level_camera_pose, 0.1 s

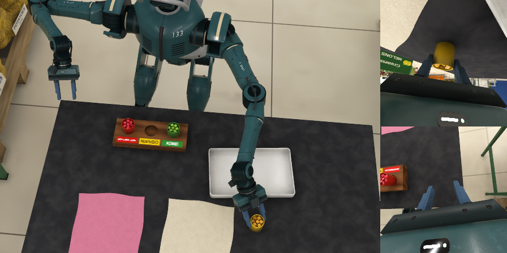R -467 1678 1105, 3 80 -60, -100 1 -4, 48. L 254 1765 633, 28 77 -57, 90 0 44, 49. Base. Camera 1812, 1 87 50, 100 -1 0
R383919526503580440400501496048 L564941408528577443590500544049 B500500500

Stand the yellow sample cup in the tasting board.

R383920526 L564940408528577442590500544043
